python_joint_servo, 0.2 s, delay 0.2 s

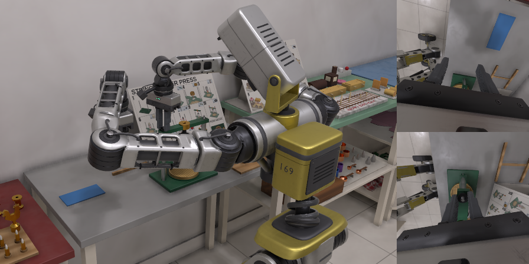R joints 113 -13 -99 59 -64 90 -32, 426 130 229, 0 0 -100, 98 21 0, 21. L joints 112 70 -92 109 103 -105 -53, 384 332 231, 0 0 -100, 100 -6 0, 59. Torso joints 325. Base. Camera -699 970 854, 68 -60 -42, -65 -76 3
right.servo_j([1.976, -0.232, -1.723, 1.029, -1.111, 1.576, -0.555])
right.gripper.move(0.021)
left.servo_j([1.950, 1.230, -1.609, 1.906, 1.799, -1.830, -0.926])
left.gripper.move(0.059)
torso.move(0.325)
base.move(0.000, 0.000, 0.000)

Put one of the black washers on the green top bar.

right.servo_j([1.970, -0.230, -1.727, 1.038, -1.115, 1.567, -0.551])
right.gripper.move(0.017)
